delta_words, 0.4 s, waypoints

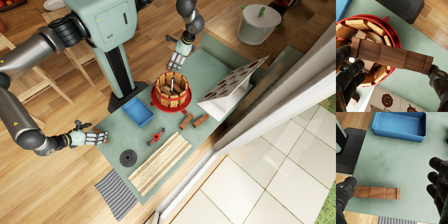R -365 779 280, 48 69 54, 82 -13 -56, 108, tips 0 -64 145, 23 62 146, 0 62 147, -23 62 146. L 59 620 634, -25 96 14, 31 -6 95, 94, tips 0 62 145, 23 -64 146, 0 -50 147, -23 -49 147. Base. Camera 912, 2 89 45, 100 -2 0

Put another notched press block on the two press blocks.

R left 1 open 1i500500500m500500500r500500500 L left 31 down 43 near 64 tipaway 1 cw 17 tipleft 3 close 15t500490501i500515502
